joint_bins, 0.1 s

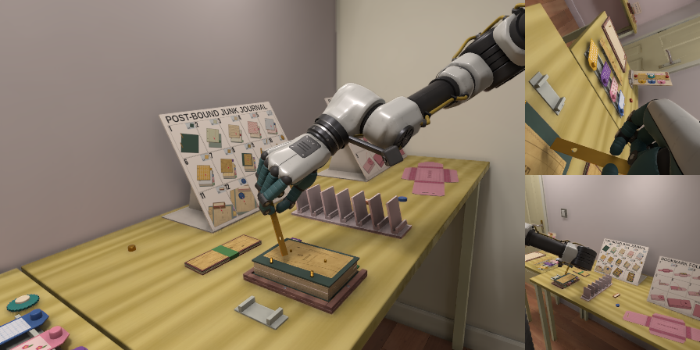R joints -29 67 120 29 -22 -3, 418 -382 886, 46 -22 -86, 70 69 19, 3, tips 18 33 107, 18 59 108, 7 44 64, -10 42 57, -22 41 52. Torso joints 351. Base. Camera 480 163 1092, -9 -96 -25, -99 11 -5

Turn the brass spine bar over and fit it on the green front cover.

126 130 128 124 131 133 0 128 128 128 128 128 128 128 128 128 128 128 128 128 128 128 128 129 128 128
